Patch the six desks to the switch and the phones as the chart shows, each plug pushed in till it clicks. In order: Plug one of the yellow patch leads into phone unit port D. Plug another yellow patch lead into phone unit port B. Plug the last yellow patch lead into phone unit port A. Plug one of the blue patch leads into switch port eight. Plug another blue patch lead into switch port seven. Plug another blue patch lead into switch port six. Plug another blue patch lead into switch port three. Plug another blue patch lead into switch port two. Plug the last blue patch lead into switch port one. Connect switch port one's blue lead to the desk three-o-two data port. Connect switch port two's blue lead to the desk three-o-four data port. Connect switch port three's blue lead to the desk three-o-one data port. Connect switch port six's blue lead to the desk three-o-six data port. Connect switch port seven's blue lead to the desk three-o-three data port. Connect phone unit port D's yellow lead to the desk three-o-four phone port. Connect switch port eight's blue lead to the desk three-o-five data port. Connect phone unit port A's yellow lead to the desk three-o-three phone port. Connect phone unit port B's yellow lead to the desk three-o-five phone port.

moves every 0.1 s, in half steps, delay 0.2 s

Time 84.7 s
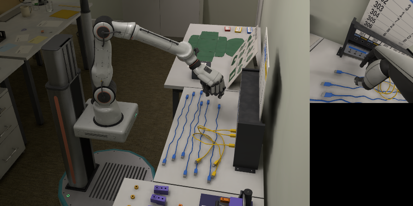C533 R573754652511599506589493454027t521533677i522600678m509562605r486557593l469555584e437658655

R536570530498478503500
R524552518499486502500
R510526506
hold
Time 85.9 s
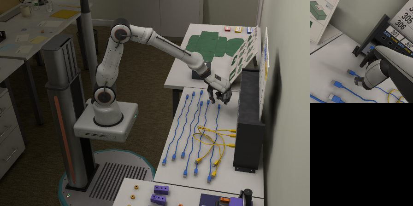C533 R583772662504600504597497478027t521533677i522600678m509562605r486557593l469555584e455662656

R498516506501500498500t500501500i499498500m500500501r500500501l501500500
R500518504501498498500t500503500i499496500r500500501
R501516503t500502500i500497500m500500501
R499516502t500503500i500495500
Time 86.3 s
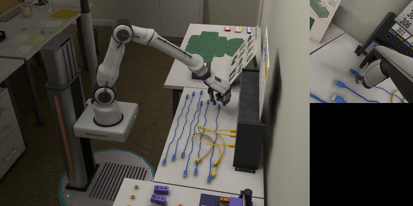C533 R583776664504600504598497479017t521540676i522594678m509562605r486557593l470555584e457663657

R497516501i500496499m500500499r500500499
R497514501t500510497i501489497m500500496r500500496l500501497
R498508499t500499500i499500500m499500500r499500500l500501500
Rt500505499i500496499m500500499r500500499l500500499
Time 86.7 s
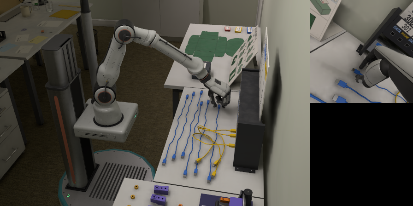C533 R584780665504600505598497480012t522542676i522590678m509562606r486557594l470555584e459664657

Rt501509498i501491498m500500496r500501497l500500497
Rt501515496i503484495r500500496l501501496
Rt501510497i502490497m499500495r500500496l501501496
R498500499t501512496i502489496m500500496r500500496l501501497
